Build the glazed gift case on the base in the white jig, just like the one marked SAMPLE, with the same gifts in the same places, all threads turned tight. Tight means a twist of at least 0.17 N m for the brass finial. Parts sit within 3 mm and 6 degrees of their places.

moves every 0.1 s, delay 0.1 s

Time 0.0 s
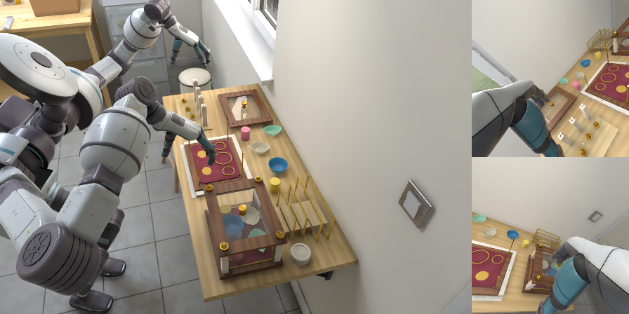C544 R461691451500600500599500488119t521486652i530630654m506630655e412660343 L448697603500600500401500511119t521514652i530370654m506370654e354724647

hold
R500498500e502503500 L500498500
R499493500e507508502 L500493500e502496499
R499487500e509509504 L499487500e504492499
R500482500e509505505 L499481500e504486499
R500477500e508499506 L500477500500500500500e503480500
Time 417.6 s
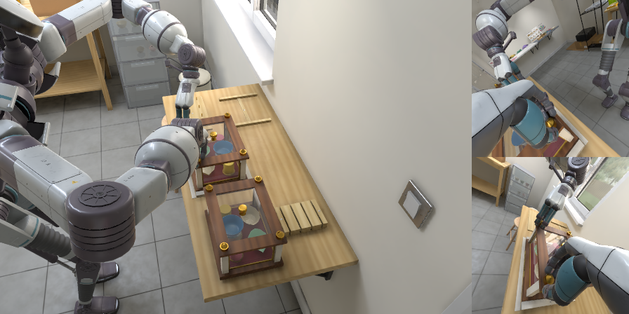C544 R465723480501600500519500598024t520535653i534579654m509580654e437636348 L449724536500600501501499600024t522464653i534421654m509420654e374645633

R500503499500472501500e506530503 L499501500499472500500
R501500500500472501500 L501499500500471499500
R500500500500472501500 L500500500500471499500
R499500501500472501500 L499499500500471499500e489483502
R500500501500473501500e514508519 L499499500500472499500
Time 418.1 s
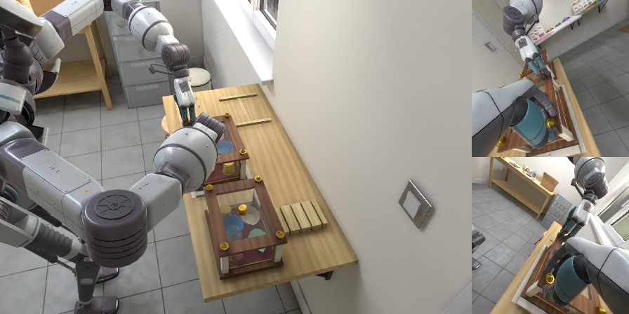C544 R465723480501600501468500595024t521535653i534580654m509580654e440646352 L449724536499600500450499587024t522464653i534420654m509420654e364638637

R500501500499473500500 L499499499500473499500
R501500500499474500500e510502513 L500499499500473499500e493508504
R500502500499473501500 L500501500500472500500
R501500501499471501500 L500500501501470499500
R500501501499468500500i500500501m500501501e518501530 L501500500501468499500e508510497
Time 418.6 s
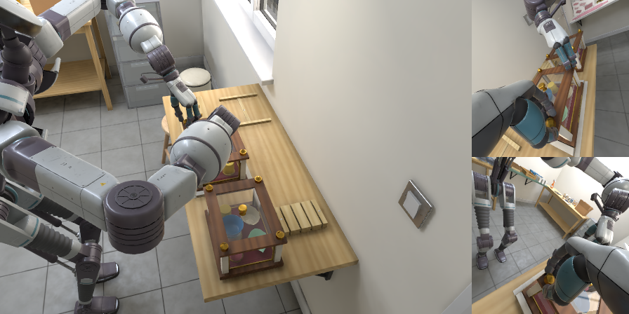C544 R465723480500600501427499568024t521535653i534580654m509580654e447650361 L449724536499600500414500550023t522464653i534420654m509420654e361637638

R500500501499467500500 L501500499501466499500
R500500501499463500500e518499537 L501499499501461499500e526508491
R500500501499457500500 L501499499501456499500
R500500501498453500500e518492545 L501500499501452500500e550504475
R500500501498450500500e516486545 L501501500502448500500
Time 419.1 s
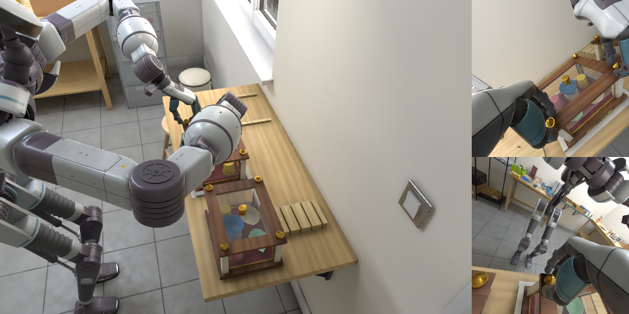C544 R465724480500600502400500506025t521535653i534580655m509581655e456651378 L449724536500600498402500480023t522464653i534420654m509420654e371642635

R500500501498454500500 L501500500502453500500
R500501500498465500500e508494529 L500501499503465500500
R499502500498478500500 L500501499503478501500
L500500499
hold
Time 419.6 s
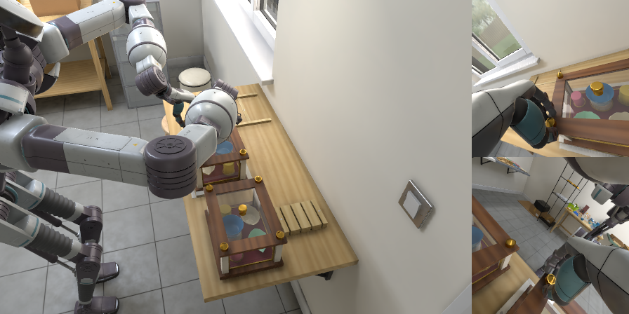C544 R465724480499600501416500446024t521535653i534580655m509581655e461647394 L450724536501600499434500425023t522464653i534420654m509420654e392645622

Ri500501500 L500500500501500500500
L500500500
hold
Rt500502501i500496500m500496500 Lt500498500i499502500m500503500
R500500500501501500500t500504501i500495500m500494500 L500500500500501500500t500496500i499504500m500505500
R500501500501502500500i500494500m500494500
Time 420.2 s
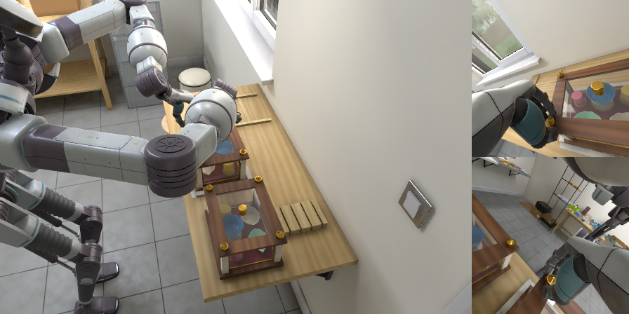C544 R465724480499600500416500446022t521536653i534578655m509579655e461647395 L450724536501600500434501425022t522463653i534421654m509422655e393646621

R500501500500502500500t500506500i500494500m500499500 L500500500500502500500t500497501i500504501m501500500
R500501500500503500500t500508499i500499500m500500499 L500500500500503500500t500502500i500504500
R501501500500504500500t500505498i500498499m500496498 L500500500500504500500t500498500i500500499m500503499
R500501500500509500500t501509497i499495498m499493497 L500501500500509500500t500493498i499502499m499506498e493495505
R500501500500516500500t502513496i498492498m499490497e498500492 L500500500500516500500t500492498
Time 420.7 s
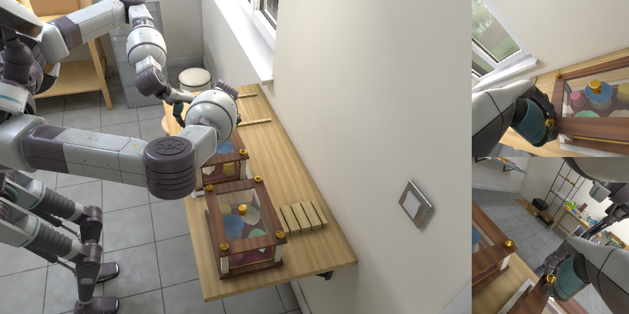C544 R465724480500600501412500452016t521539654i534575655m509578655e461647394 L450724536501600500429501429018t522462653i534424654m509423655e392645622

R500501500500527500500t502515496i498492498m499490497 L500500500500528500500t500491497i500503499
R500501500500541500500e490503469 L499500500499542500500t500490497m500505498e454495529
R500501500501548501500 L499500501499550500500t500489497i500504498
R501501500501547501500e484503458 L499500501499549499500t500488497m500506498e447496527
R501501500501544500500 L500499500498546500500i499505499
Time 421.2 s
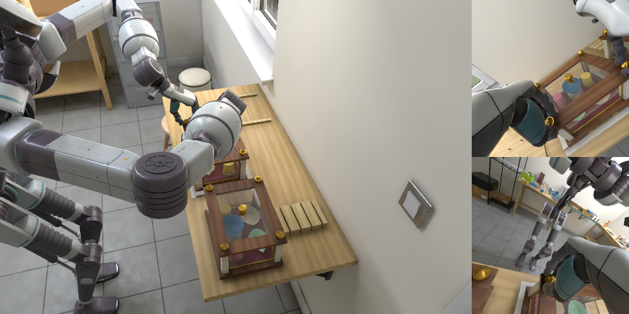C544 R464724480500600500401500514014t521540653i534573655m509576655e457649382 L449725536500600502401500489015t523460653i534425654m509424654e376642632

R501501500501539500500e483499464 L500499500498541500500
R501501500502535500500 L500500501498536500500m500507497
R502501500502533500500e483497469 L500500501498534500500e489481502
R502501500502530499500 L500500500498531501500
R502501500501526499500e489499484 L501500500499527501500e502483497
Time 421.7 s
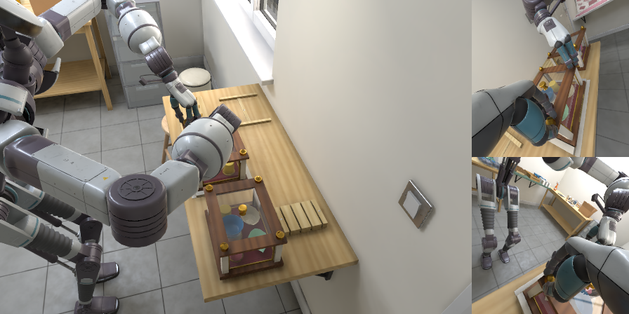C544 R464724480500600500432500573014t521540653i534573655m509576655e448648364 L449725536501600501418500557015t522460653i534426654m509424654e362637638

R502501501501525500500e487493481 L501500501499525500500
R502501500501525500500 L501500501499525500500e504508499
R502501500501526499500 L501500500500526501500e504520502
R502501501501527499500 L501500500500528501500
R503501500501528499500 L501500500500529500500
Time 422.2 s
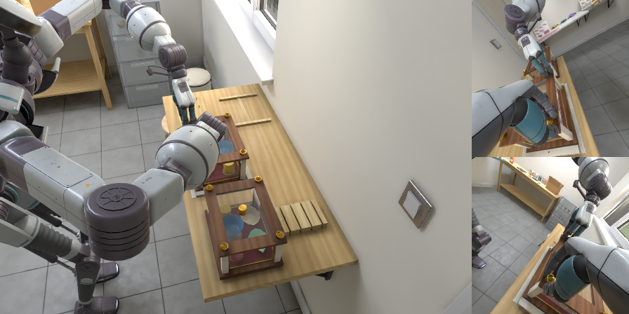C544 R464724480500600500472500596014t520540653i534572655m509576655e442644354 L449724536501600501454500589015t523460653i534426654m509424654e363636637

R503502500500529499500 L500500499500530500500
R503501500500529499500 L501500499500530501500e521511492
R503501500501529499500e493498492 L501500499500530501500t499487496i499503499m500506498
R503501499501529500500e493514490 L501500499500530501500
R504501499500529500500t505516496 L501500499501530501500
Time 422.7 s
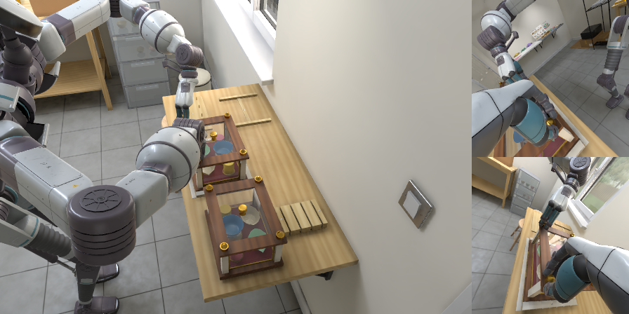C544 R464724480500600500523500597014t519539653i534571655m509576655e437639348 L449724536501600499507501600015t523461653i533427654m509425654e372644634

R503501499500530499500 L501500499501531501500e529503484
R502501499500531499500 L500500499501533501500
R502501500500533499500 L500500499501534500500e533501479
R502501500500537499500 L501500499502538500500
R502501499500541499500e519508525 L500501499502543500500t497487496i500502499m500504498e536498473
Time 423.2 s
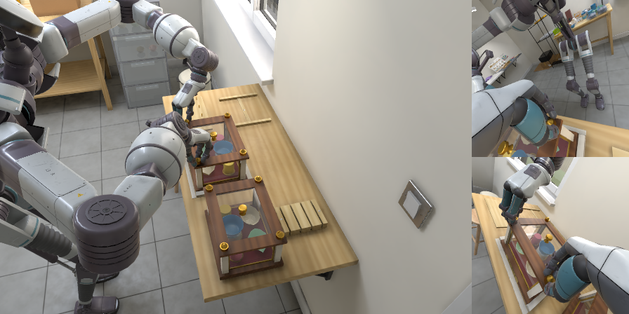C544 R464725480499600500572501569013t517540653i534572655m509574655e437646348 L449724537501600498562501578015t524461653i533427654m509425654e386647626

R502501499499545499500t509515496i498494497m500494497 L500501498502547501500
R502501499499550499500e532505548 L500500499502551501500e537494467
R500501501499546499500 L500501499502548500500t496486496
R500500502498535499500t512516496i498491497m500499500 L499500500502536500500
R500500502498521499500e516503530 L499500500502522500500e512495486
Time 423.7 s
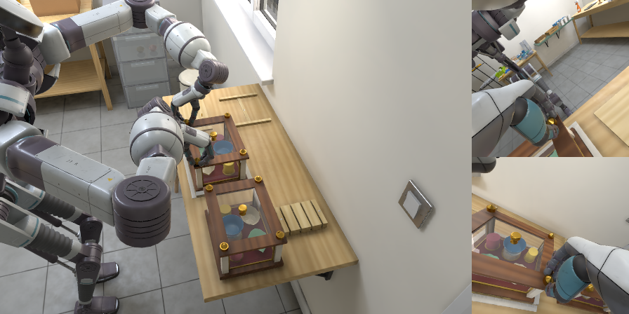C544 R465725479499600501600501495011t514540653i534573654m509570653e450650365 L450724536501600498600500505014t524460653i534425654m509427654e403645612

R500500502498509499500 L499500500502510500500
Rt515516496 L499500500
R501500502499501500500
Lt495487496i499504499m500502500
R501500502499499500500t507508499i499495499 L499500500501499500500t498494498i499502499m500501500
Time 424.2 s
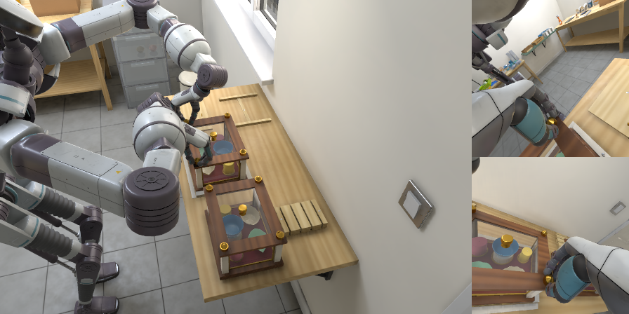C544 R464725479500600500598500482012t515540653i534573654m509571653e453651372 L450724536500600499600500492014t523460653i534425654m509426654e406644609

R501500502500496500500t499500500i500499500m500501500 L499499500501496500500t501500500i500499500m500500499
R501499502500490500500i500501500 L499499500501489500500t500501500m500500499
R500499502500482500500t501500500 L499499501501481500500i500499500m500499500
R500499501500477500500t502500500i500502500m500501500e487494475 L499499502501471500500t500500499i500499500m500498500e484501515
R500499500500475500500t502500500i500502500m500502500 L499499502501460499500t500500499i500499500
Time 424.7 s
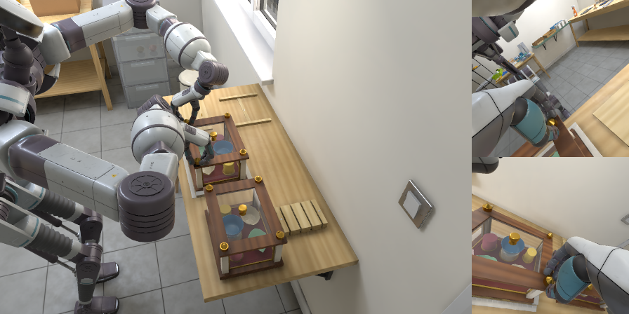C544 R465725480500600499600500501015t513537653i534574655m509572653e451650368 L449724536500600500599500513018t523463653i534424654m509426653e404645611

R499499500500475500500t502496499i500505500m500506500 L499499502500453499500t501503500i500496500m500495500e468502528
R499500500501476501500t505495499i500507500m500509500 L499501502499451500500t501503500
R500499500501476501500t506496500m500508501 L499500501499451500500e462501529
R500500499501476500500t505499500e484496476 L499501501499451500500t499501500m500498500
R499500498501476500500 L499500501499451499500i500499500m500498500
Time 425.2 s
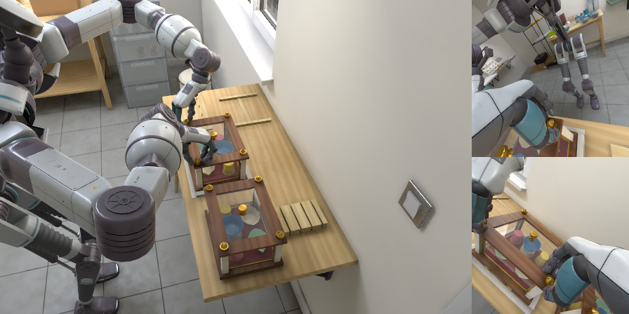C544 R465724480501600499589500545029t519532653i534582655m509581654e443648356 L449724536500600501555499584026t524466653i534420654m509420654e388646624

R500499499501477500500t501501500 L499499501499451499500t498500500i500499501m500498501e455493525
R500500499501478501500 L499500501499454499500i500498501
R500500499501480501500 L500499500499459499500e466487516
R500501499500482501500 L499500500499463499500
R501500499500484501500 L500500500499467499500e478483508
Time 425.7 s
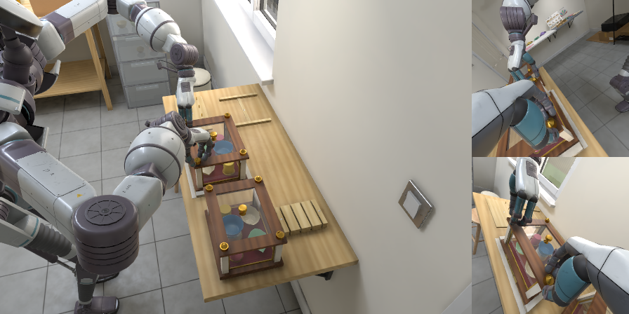C544 R464724480501600499564500577028t521533653i534582655m509582654e437646348 L449724536499600501475499597028t522467653i534418655m509418654e369641635

R500499500500485501500 L500499500499471499500
R500501500500486501500 L499500500500473499500e487497505
R500503499500487501500 L498502500500473499500e488516506
R501499500501487500500e499496499 L499500499500472499500e488529507
R500498500500486500500 L500499499500471499500e491533506
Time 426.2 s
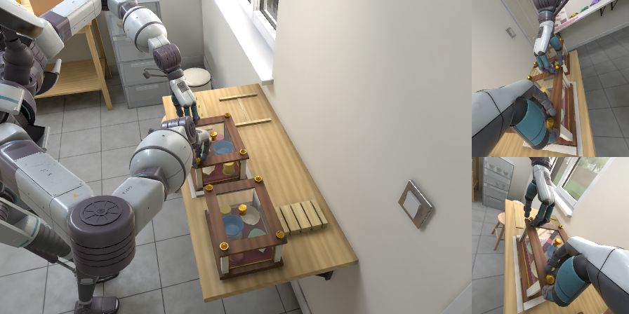C544 R465725480500600499541500591028t521533653i534582655m509582654e436644346 L449724536499600500429500570028t522467653i534418655m509418655e361638639

R500498501500486500500 L501498500501470499500e497529503
R500502500500485501500 L500502500501467499500
R502499500500483501500 L501500500501464499500
R501501499500481501500 L501500499501465499500
R500501499500479500500 L501500499501470499500e523506491
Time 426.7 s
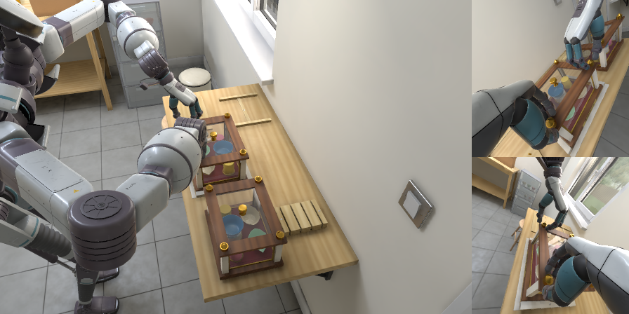C544 R465723480501600500512500599028t521533653i534582655m509582654e437642347 L449724536500600499401500517028t522467653i534418655m509418655e361651639

R500502500500481500500 L501501500501478499500
R500503501500489500500 L500503500501489499500
R500505500 L500505500
R500503500 L500504500
R500504499i499500500 L500503500501500500500
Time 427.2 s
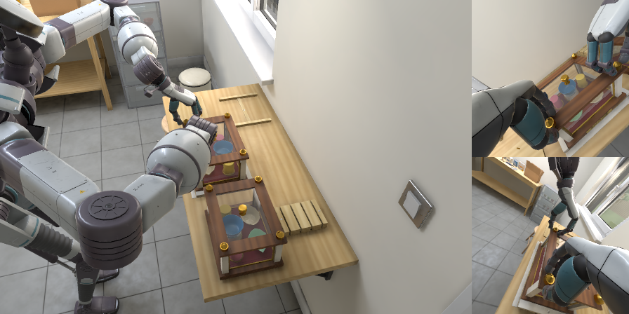C544 R465724480501600501491499600028t521533653i534582654m509582654e438644349 L450725536501600499400501491028t522467653i534418655m509418654e369654636

Ri499501500
hold
R501504500
Ri500501501
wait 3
R502502500499500500500t501502500i501498500m500498500 L500500501500499501500t500497500i500503500m500503500
R503500500t501504500i500496500m500495500 L500498501t500495500i500505500m500505500
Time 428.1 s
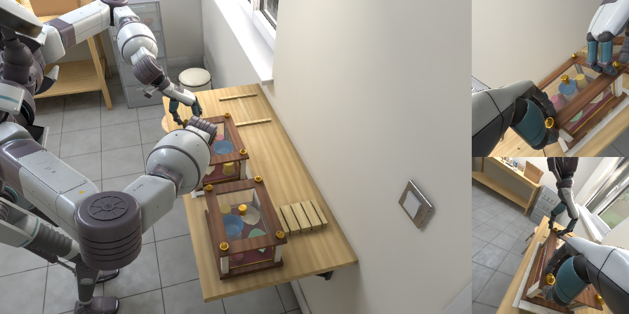C544 R464724480500600501491499600028t521533653i533581654m509582654e438645349 L450725536502600500400502490028t522467653i534418655m509418654e369655636

R502499500t500504500i500495500 Li500506500m500505500
Rt500504500i500495500m500495500 L500499500501500500500t499496500i500506500m500505500
Rt500503500i500499500m500495500 Lt499496500i500506500m500505500
R500500500t500499500m500495500 Lt500501500i500506500m500501500
R500500500500502500500i500501500m500495500 L500500500500502500500t500497499i500503499m500503499
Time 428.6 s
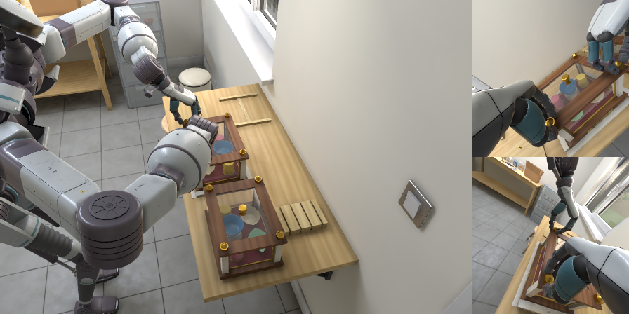C544 R465724480500600500491500600018t521538653i534577655m509576654e439644350 L449724536501600500401501489017t521462653i534425655m509424655e369654636

R500500500500505500500m500495500 L500500500500504500500t501486496i499506497m500507496
R500500500500508500500m500495500 L499500500500507500500t502476493i498510496m499511495
R500500500500510500500m500498500e497493497 L499500500500510500500t502481494i498508497m500509496e491495504
R499500499500512500500t501508499i499495499m500497498 L500499500500513500500
R499500499500514500500t502515496i499491497m500494496 L500499500500514500500i498509497
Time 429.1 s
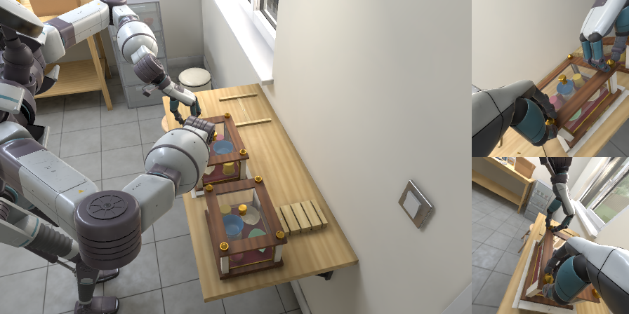C544 R465724480500600500501500600017t521536653i534578655m509570655e438643349 L449724536501600501400501500013t522459653i534427654m508425654e367653637

R500500499500514500500t502523493i498488496m499490494 L500499499499514500500t500483495
R500500500500514500500t503525492i498487496m499488494 L500499499499514500500t499483495
R500500500501514499500t504524492e498495499 L500499499499514500500
R500499500501514499500t504518494i498491497m500492496 L500500500500514500500t500480493i498510496m499510496
R500500499500513500500i498492497 L499499500500513500500t500477492i498511496m499511495
